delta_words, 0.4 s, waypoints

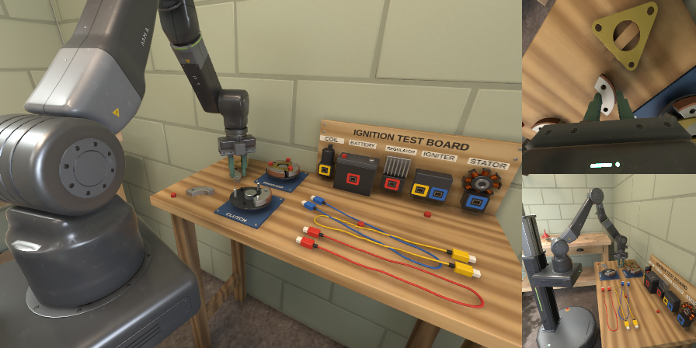R -74 335 713, 0 100 0, 94 0 34, 27. Camera 354, 0 43 90, 100 -1 0

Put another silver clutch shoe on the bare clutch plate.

R right 1 up 72 near 12 cw 10 close 27
